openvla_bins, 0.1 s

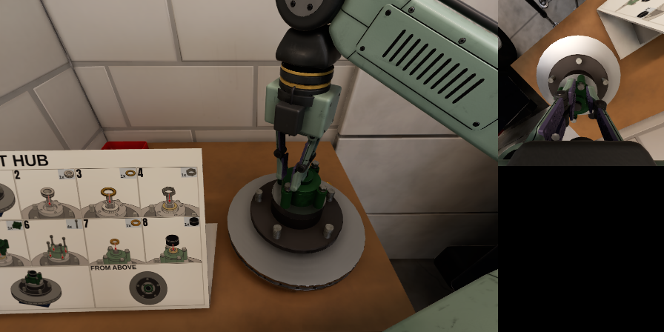R 70 10 389, 0 77 64, -84 -35 42, 19. Base. Camera 489, 0 -76 -64

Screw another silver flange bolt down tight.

128 128 128 128 128 128 40 128 128 128
